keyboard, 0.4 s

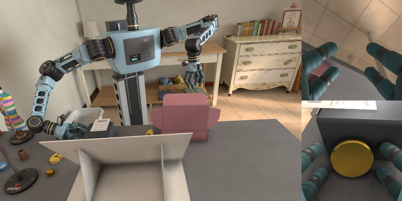R -364 543 684, 90 43 7, 8 -1 -100, 69, tips 19 -42 131, 19 42 131, -19 42 131, -19 -42 131. L 224 411 934, 6 99 -10, 85 0 53, 35, tips 18 25 131, 19 -26 131, -19 -25 131, -19 26 131. Base. Camera 1332, -3 47 88, 100 6 0

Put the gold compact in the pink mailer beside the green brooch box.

R> d1 f1 w1 x23 thumb 0 12 0 index 0 -13 0 middle 0 -12 0 ring 0 12 0
